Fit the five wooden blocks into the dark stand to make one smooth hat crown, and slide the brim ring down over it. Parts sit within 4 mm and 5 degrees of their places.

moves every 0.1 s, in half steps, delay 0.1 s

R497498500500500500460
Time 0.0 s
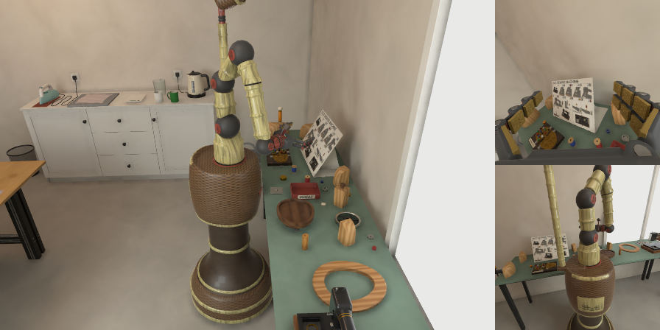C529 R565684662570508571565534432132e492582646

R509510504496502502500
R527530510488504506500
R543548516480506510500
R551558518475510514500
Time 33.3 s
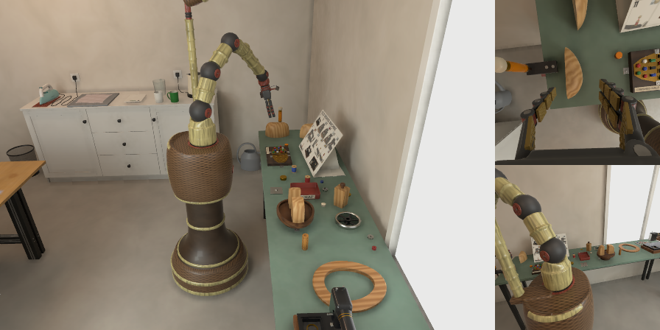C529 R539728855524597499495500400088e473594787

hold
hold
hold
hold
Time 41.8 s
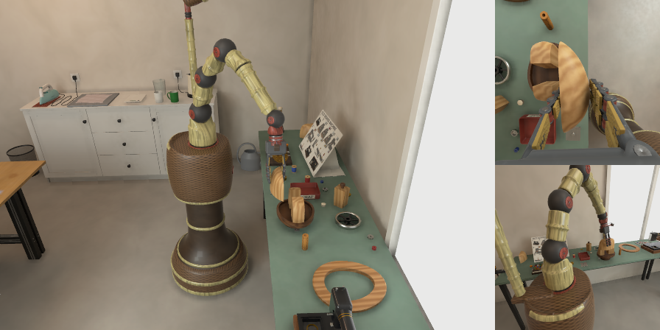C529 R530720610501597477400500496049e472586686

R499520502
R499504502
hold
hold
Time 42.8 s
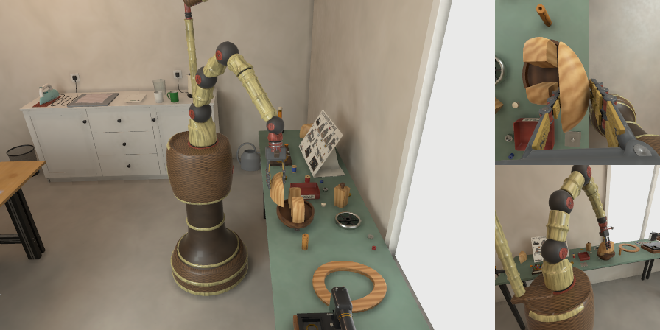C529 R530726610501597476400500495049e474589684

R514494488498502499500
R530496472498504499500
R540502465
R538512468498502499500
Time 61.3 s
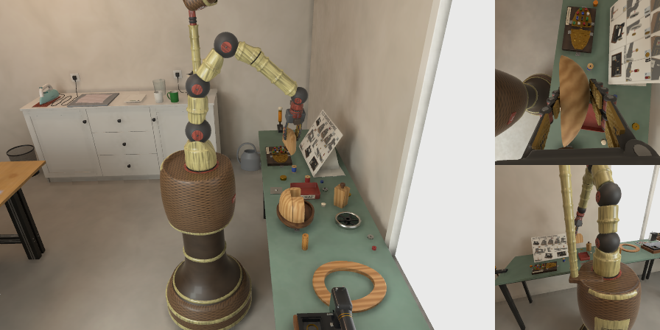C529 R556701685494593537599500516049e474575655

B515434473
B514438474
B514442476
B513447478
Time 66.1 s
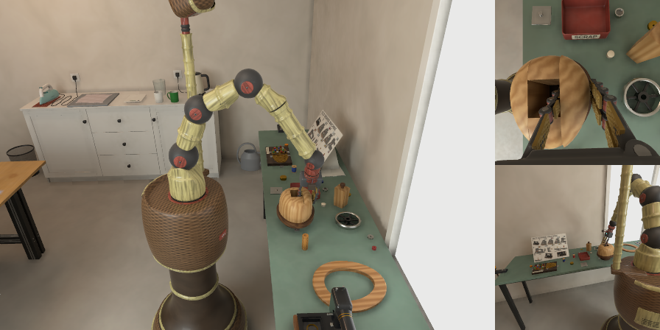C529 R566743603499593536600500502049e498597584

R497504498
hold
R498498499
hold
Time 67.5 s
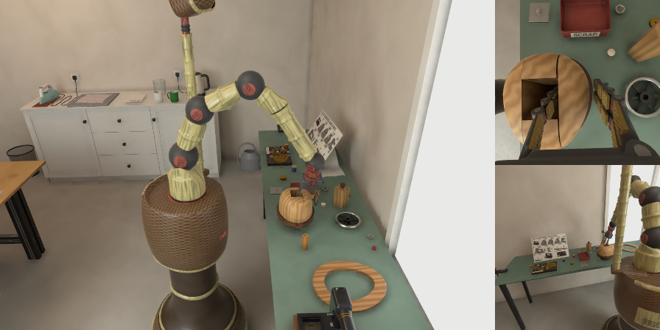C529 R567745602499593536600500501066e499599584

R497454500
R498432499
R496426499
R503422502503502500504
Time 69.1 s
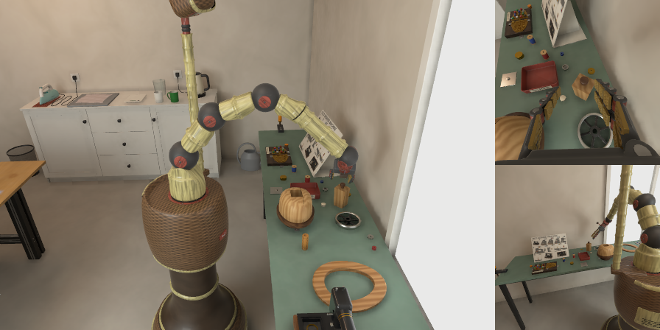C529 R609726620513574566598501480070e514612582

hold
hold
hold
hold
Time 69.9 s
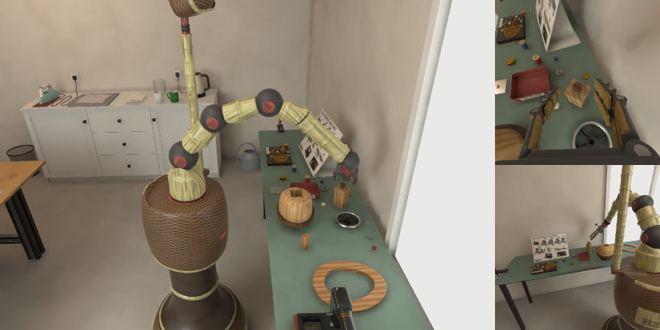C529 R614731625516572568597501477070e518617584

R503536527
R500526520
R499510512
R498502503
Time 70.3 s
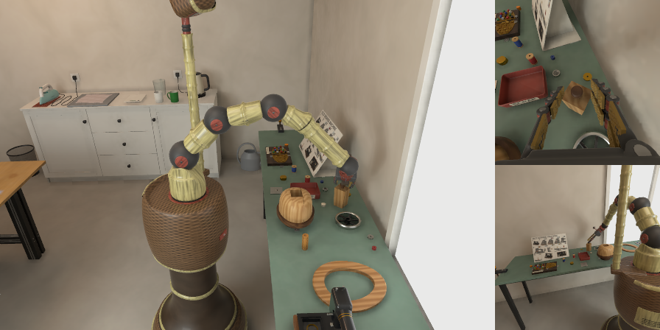C529 R615740631516572568597501477051e521623587

hold
R497496498501500498468
hold
hold
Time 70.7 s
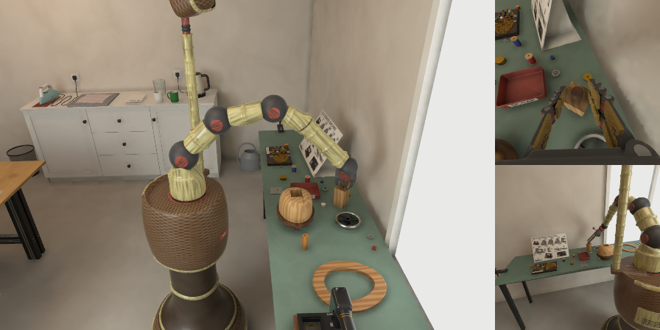C529 R615741632516572568597500477044e522624587

hold
hold
hold
hold
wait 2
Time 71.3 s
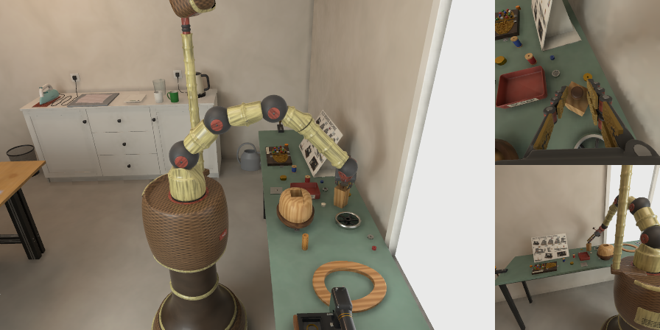C529 R615741632516572568597500477036e522624587

hold
hold
hold
hold
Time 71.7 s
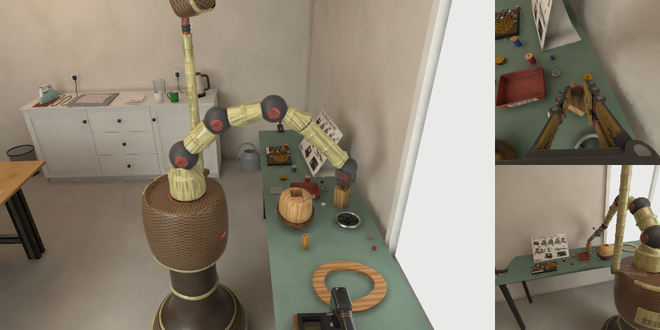C529 R615741632516572568597500477025e522624587

hold
R497468498
R492438497500502500500
R477414491498508499500
R456408483500514500500
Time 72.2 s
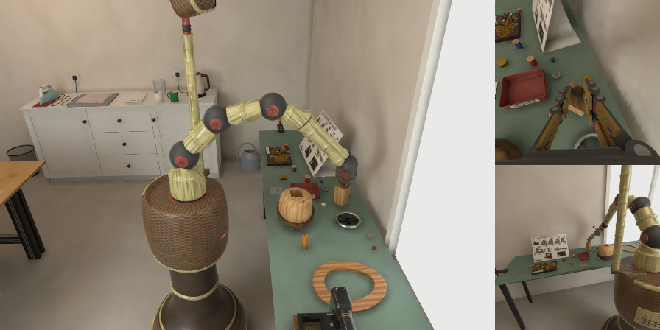C529 R615736631517572568597500476025e519620587

R443406473500520500500
R434410469499522502500
R429416468500524503500
R428420467502526501500
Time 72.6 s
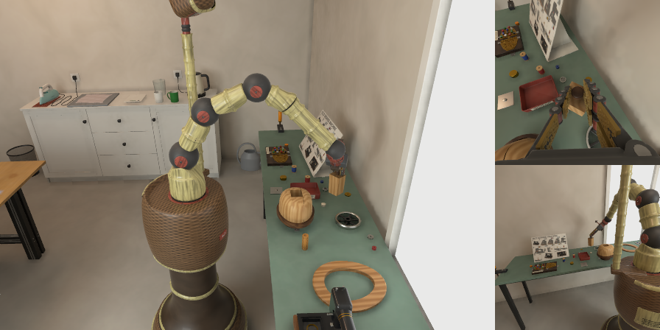C529 R604716626527572564593499462025e502600586

R426424466500526500500
R422424465499526502500
R418430463500528503500
R415434460500530503500
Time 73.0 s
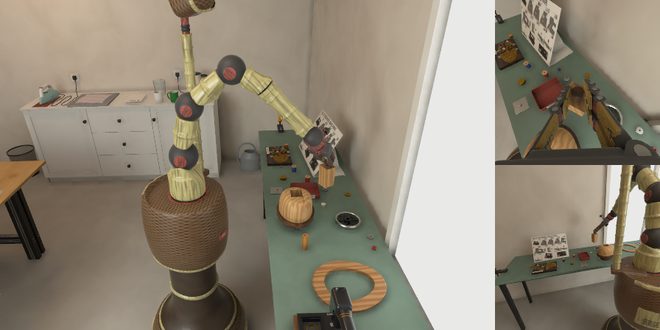C529 R588700619540572557583499444025e479583586

R413440459499532502500
R412448458500532500500
R410470457502532501500
R416496459500532503500
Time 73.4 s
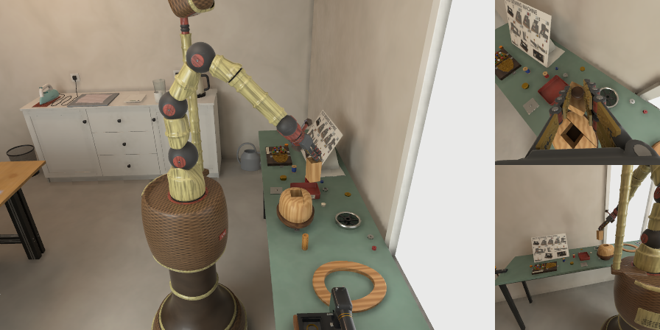C529 R570687610552571547567499426025e451572588

R438522470499524502500
R461542482499514502500
R481548489499508502500
R490542493
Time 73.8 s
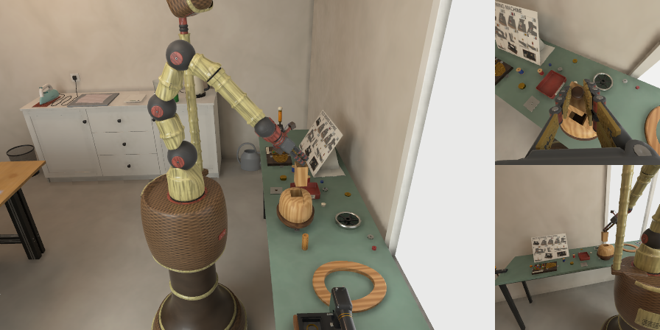C529 R556691603559572537553499415025e438571589

R492520497
R494502498
hold
hold
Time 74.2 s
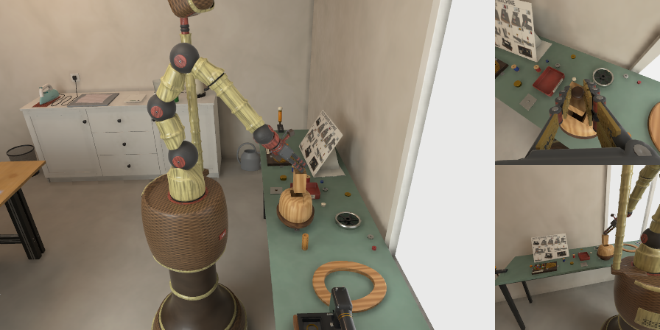C529 R555697603560572535551499414025e440573589

R491498496503500500500
R486498492
R483498490
R483502490501502498500
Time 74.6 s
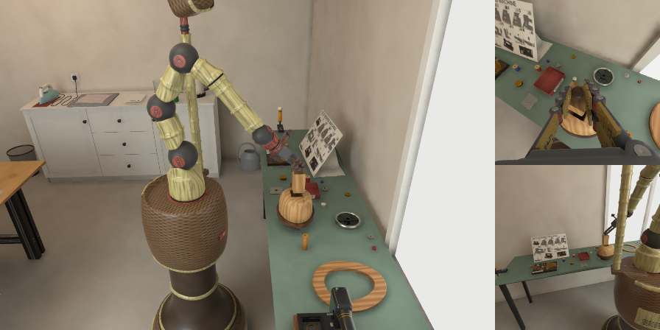C529 R554697602560572536552500414025e439573589

R488508493
R494512498500500500500
R498514499
R498516499
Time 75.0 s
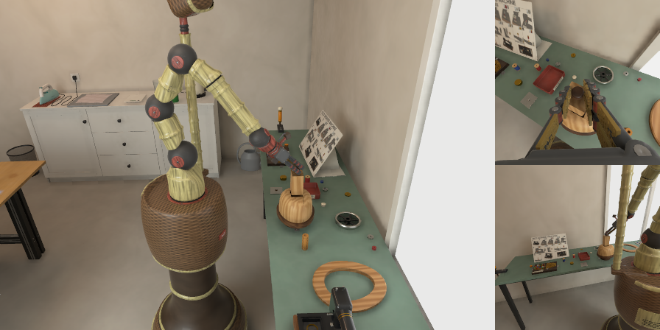C529 R552700601560571536551500414025e440575589

R497514498
R494512498
R496504499
hold
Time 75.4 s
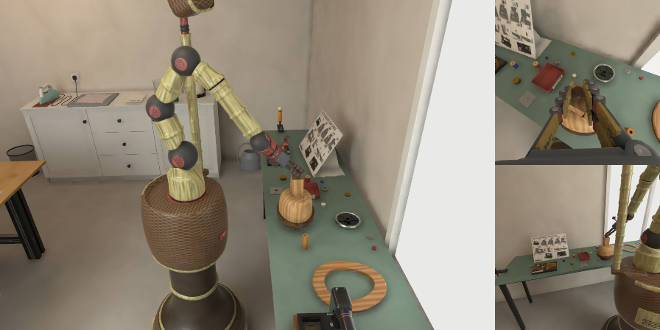C529 R552704601560571536551500414025e441576588

hold
hold
R497522498
R497548498
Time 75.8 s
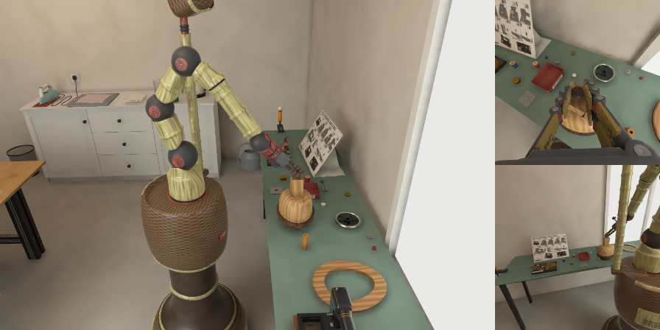C529 R552704601560571536551500414025e441576588

R497560498
R497556498
R496550499
R496544499
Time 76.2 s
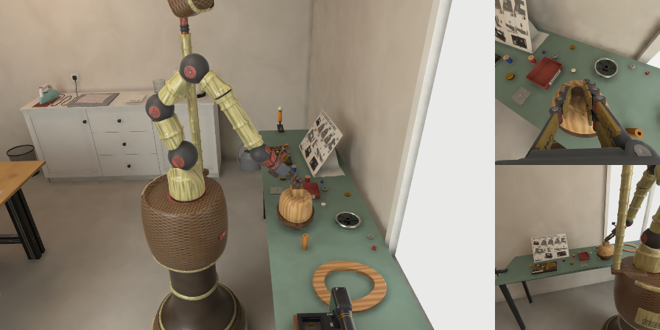C529 R552718601560571536551501414025e449583587

R497536498
R497528498
R497520498
R497514498
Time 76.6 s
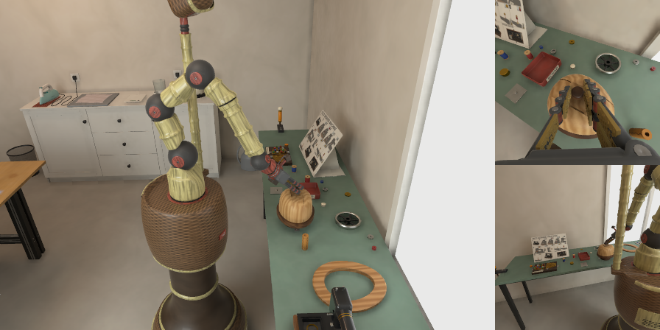C529 R552726601560571536551501414025e454588586

R496506499
R496504499
hold
hold
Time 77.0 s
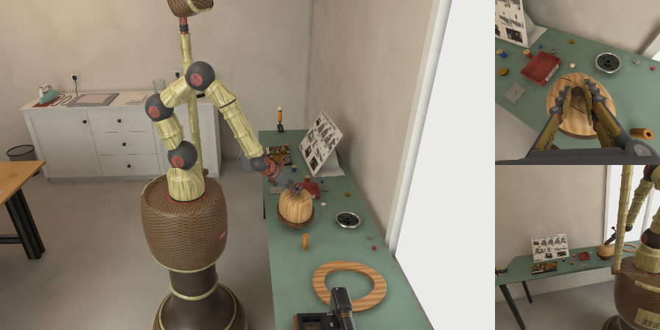C529 R552727601560571536551500414025e454590586

R498504499500500500520
hold
hold
hold
hold
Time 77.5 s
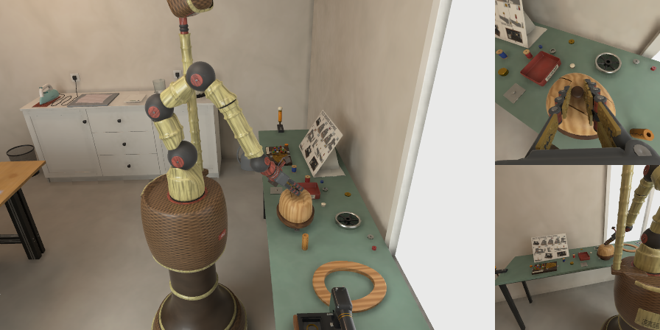C529 R552727600561571536551500414029e455590586

hold
hold
hold
R494484501
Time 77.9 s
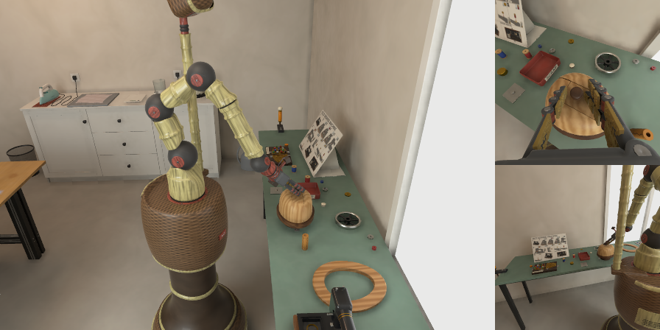C529 R552727600560571536551500414044e454590586

R494458501
R499444492500488500540
R499456477500466500540
R500478463499450502540
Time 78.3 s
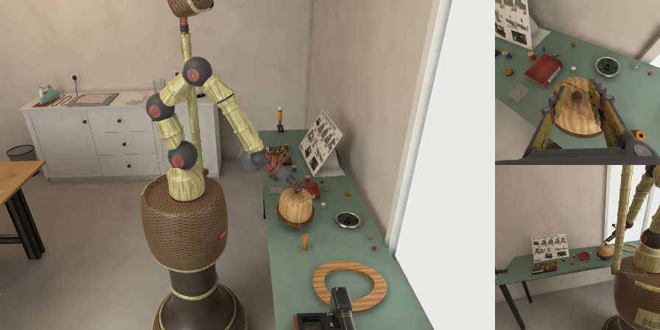C529 R552719600558571540557499418045e452585586

R501494454499442502540
R499500454502438501540
R495502456502438501540
R495502456499440502537
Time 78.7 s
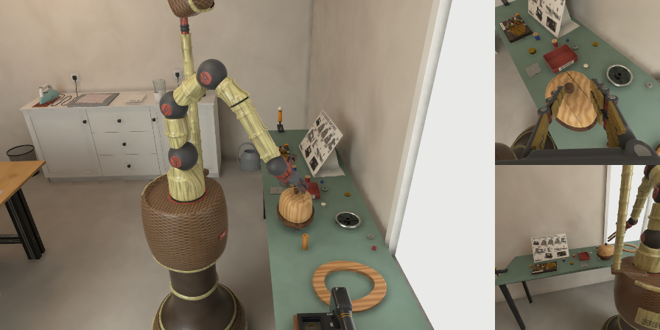C529 R553719590535572560586500449057e466586575

R496504455497440500500
R496506455498438499500
R497506453500440500500
R498506452500440500500
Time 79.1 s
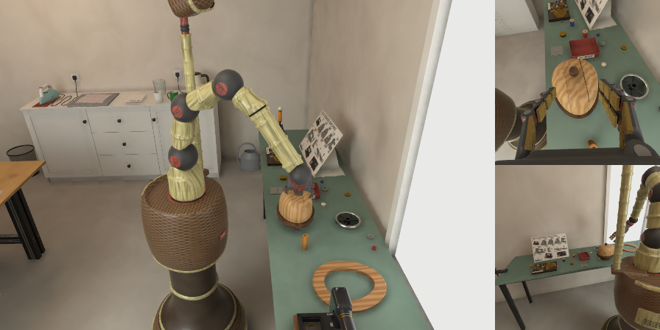C529 R553720580505573569600500492090e480593565

R497508453498440499500
R496508455498440499500
R497508453498440499500
R498508452498440499500
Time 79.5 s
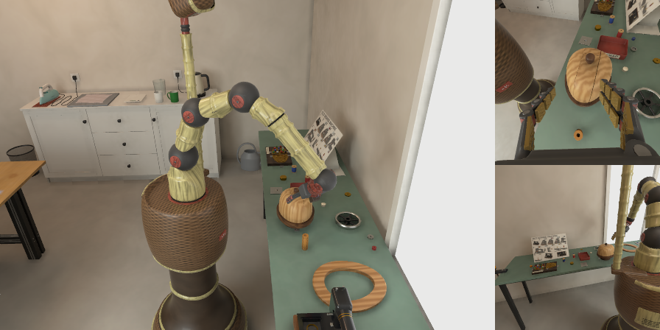C529 R553722570475573564593500536090e494602560

R497508453500440500500
R499508454500440500500
R500510453498440499500
R497510453498438499500
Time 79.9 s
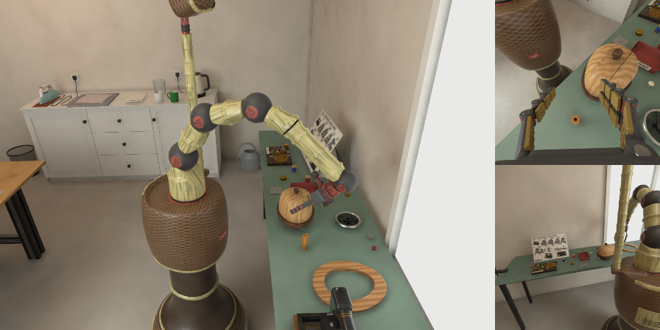C529 R553725559450573546568500573090e505612559

R497510453500438497500
R498512452500440497500
R499510450498440499500
R500510453498438499500
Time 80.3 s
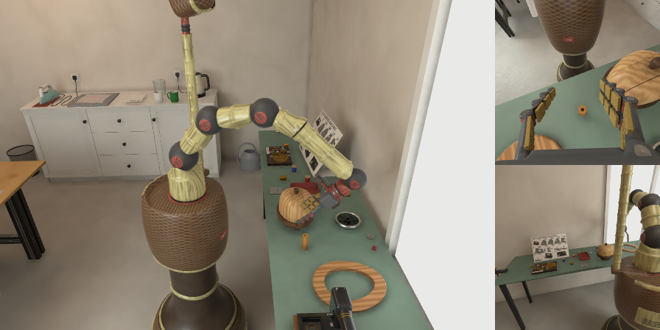C529 R553728549436574520529500596090e512618562

R500512453500438497500
R500514453500440497500
R501512451500440497500
R501512451501438498500
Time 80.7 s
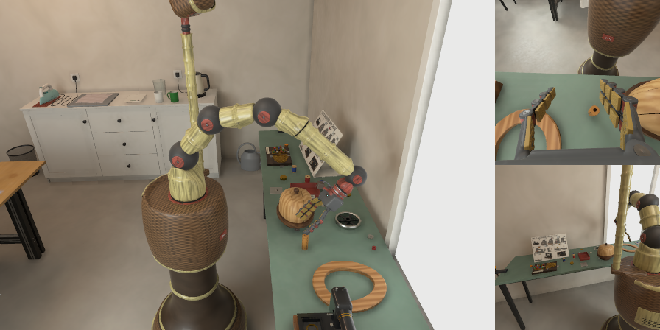C529 R554731538434575490485500599090e514620567

R501512451501438498500
R500514453500438497500
R501514454500438497500
R503514452500440497500
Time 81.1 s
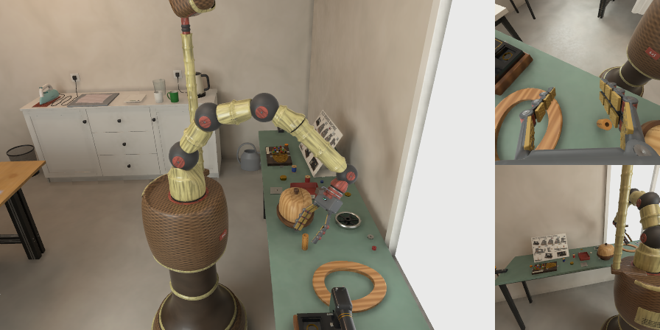C529 R555734527446575462442500582090e512616571

R503514452501440498500
R503516452501438498500
R503516452502438497500
R503516452502440497500
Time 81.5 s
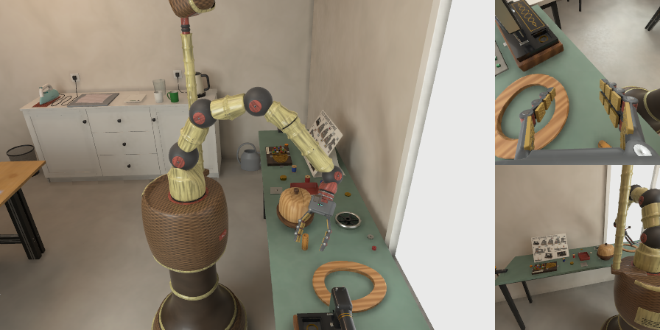C529 R557738517468575443412500548090e506611573

R501516454501440498500
R503518455501438498500
R503520455501438498500
R503520458501440498500
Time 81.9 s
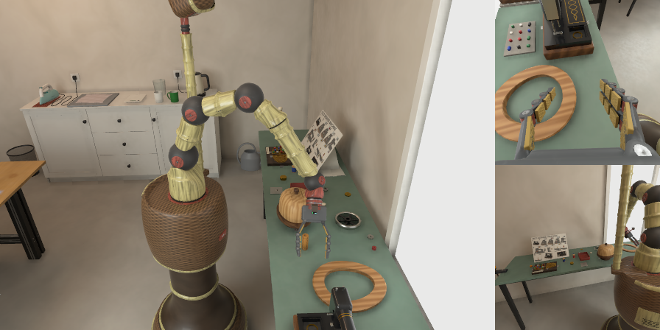C529 R559742505500576435400500499090e496606569

R502520460503444500500
R502520464503450500500
R500520473501458498500
R500520480501466498500
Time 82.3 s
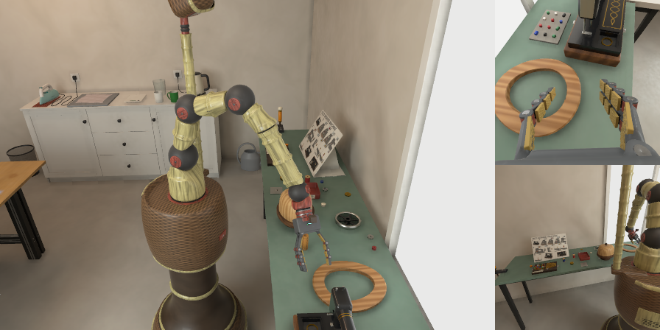C529 R560746498521576439406499466090e490606565

R499520484503472500500
R498516489503482500500
R496506495501492498500
hold
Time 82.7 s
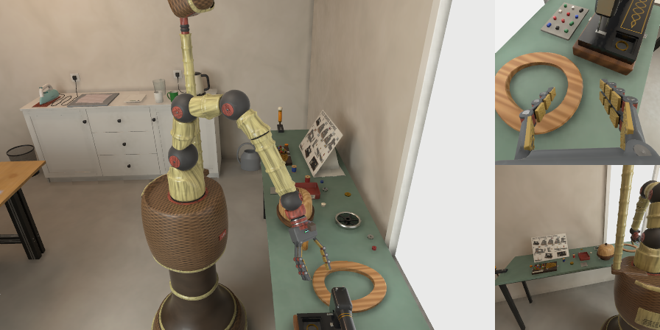C529 R560751495531577445413500450090e486610561

hold
R496498502
R501508498500500500473
R510526490
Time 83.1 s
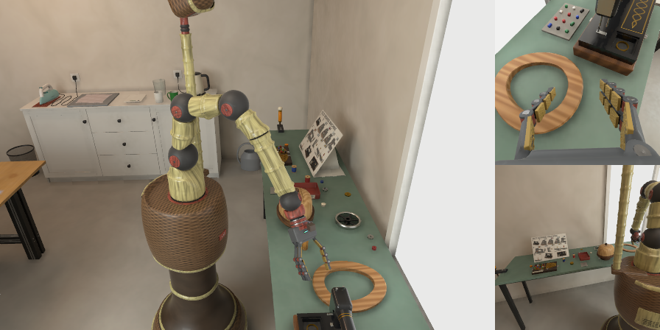C529 R560751495532577445413500450090e485610561

R516540482
R519546477500500497500
R515542476
R510536480
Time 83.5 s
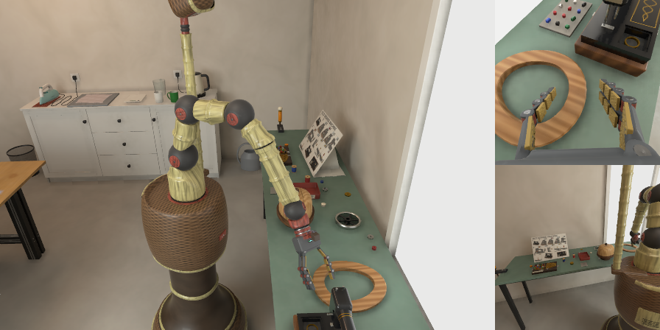C529 R564760491532577445413500450085e489618557

R507528480
R505524484
R503514490
R502504497
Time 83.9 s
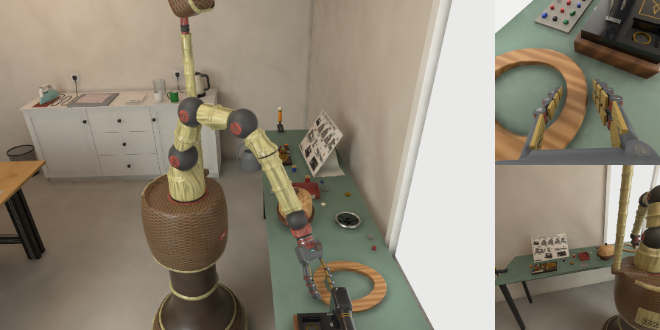C529 R566767487532577445413501450063e492625554

hold
hold
R497496500500500500468
hold
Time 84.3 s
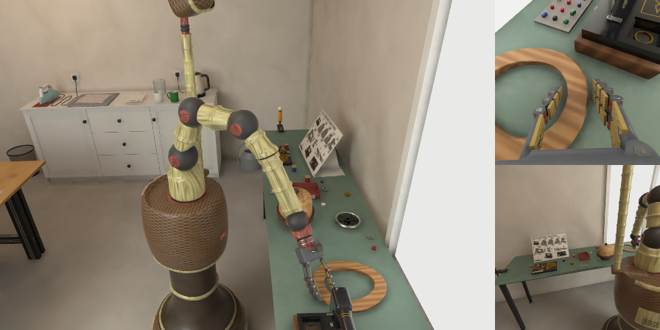C529 R566767486533577445413501450063e493626554

hold
hold
hold
hold
